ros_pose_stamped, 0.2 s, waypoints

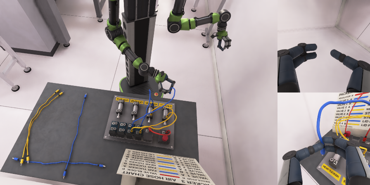R 530 -51 202, 98 12 -16, 12 -99 -6, 0, tips 0 -9 126, 12 5 132, -12 9 130. L 384 480 245, 87 -17 -47, -44 21 -88, 31, tips 0 24 129, 12 -24 130, -12 -24 130. Base. Camera 923 -466 1073, -46 22 -86, 39 92 2
right_pose: {position: {x: 0.5295, y: -0.0509, z: 0.2023}, orientation: {x: -0.760, y: -0.024, z: -0.647, w: 0.061}}
right_gripper: {position: 0.0000}
right_thumb: {thumb_x: 0.0000, thumb_y: -0.0089, thumb_z: 0.1259}
right_index: {index_x: 0.0115, index_y: 0.0051, index_z: 0.1324}
right_middle: {middle_x: -0.0115, middle_y: 0.0088, middle_z: 0.1302}
left_pose: {position: {x: 0.3835, y: 0.4800, z: 0.2449}, orientation: {x: -0.504, y: 0.694, z: -0.375, w: 0.352}}
left_gripper: {position: 0.0307}
left_thumb: {thumb_x: 0.0000, thumb_y: 0.0242, thumb_z: 0.1294}
left_index: {index_x: 0.0115, index_y: -0.0235, index_z: 0.1302}
left_middle: {middle_x: -0.0115, middle_y: -0.0235, middle_z: 0.1302}
base: {forward: 0.0000, left: 0.0000, turn_left: 0.000}

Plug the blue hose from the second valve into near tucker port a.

right_pose: {position: {x: 0.5729, y: -0.0639, z: 0.1323}, orientation: {x: -0.752, y: -0.008, z: -0.658, w: 0.048}}
right_thumb: {thumb_x: 0.0000, thumb_y: 0.0017, thumb_z: 0.1192}
right_index: {index_x: 0.0115, index_y: -0.0081, index_z: 0.1227}
right_middle: {middle_x: -0.0115, middle_y: -0.0021, middle_z: 0.1240}
left_pose: {position: {x: 0.3831, y: 0.4804, z: 0.2448}, orientation: {x: -0.505, y: 0.694, z: -0.374, w: 0.350}}
left_gripper: {position: 0.0311}
left_thumb: {thumb_x: 0.0000, thumb_y: 0.0244, thumb_z: 0.1295}
left_index: {index_x: 0.0115, index_y: -0.0238, index_z: 0.1303}
left_middle: {middle_x: -0.0115, middle_y: -0.0238, middle_z: 0.1303}
base: {forward: 0.0000, left: -0.0005, turn_left: 0.000}
